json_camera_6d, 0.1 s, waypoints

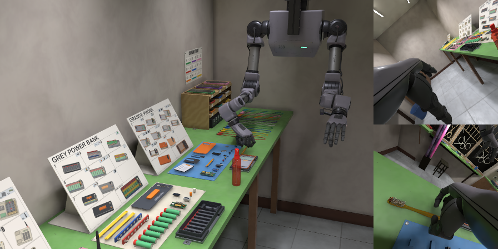R 312 125 2085, 2 95 30, 82 15 -55, 10, tips 16 29 108, 22 64 110, 5 44 74, -11 40 66, -27 38 60. L 610 80 1661, -18 98 -8, 44 16 88, 96, tips 15 12 123, 26 -105 124, 5 -106 125, -16 -106 122, -40 -102 103. Base. Camera 758, -2 -95 -30
{"right": {"position": [0.312, 0.125, 2.085], "rotation": [0.571, -0.257, 0.779, 0.820, 0.150, -0.552], "gripper": 0.010, "thumb": [0.016, 0.029, 0.108], "index": [0.022, 0.064, 0.110], "middle": [0.005, 0.044, 0.074], "ring": [-0.011, 0.040, 0.066], "little": [-0.027, 0.038, 0.060]}, "left": {"position": [0.610, 0.080, 1.661], "rotation": [-0.880, -0.119, 0.460, 0.441, 0.155, 0.884], "gripper": 0.096, "thumb": [0.015, 0.012, 0.123], "index": [0.026, -0.105, 0.124], "middle": [0.005, -0.106, 0.125], "ring": [-0.016, -0.106, 0.122], "little": [-0.040, -0.102, 0.103]}, "base": [0.000, 0.000, 0.000]}

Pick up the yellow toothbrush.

{"right": {"position": [0.312, 0.132, 2.086], "rotation": [0.579, -0.255, 0.775, 0.815, 0.152, -0.559], "gripper": 0.010, "thumb": [0.016, 0.030, 0.108], "index": [0.022, 0.064, 0.110], "middle": [0.005, 0.044, 0.074], "ring": [-0.011, 0.040, 0.066], "little": [-0.027, 0.038, 0.060]}, "left": {"position": [0.611, 0.080, 1.662], "rotation": [-0.880, -0.119, 0.460, 0.441, 0.155, 0.884], "gripper": 0.096, "thumb": [0.015, 0.012, 0.123], "index": [0.026, -0.105, 0.124], "middle": [0.005, -0.106, 0.125], "ring": [-0.016, -0.106, 0.122], "little": [-0.040, -0.102, 0.103]}, "base": [0.000, 0.000, 0.000]}
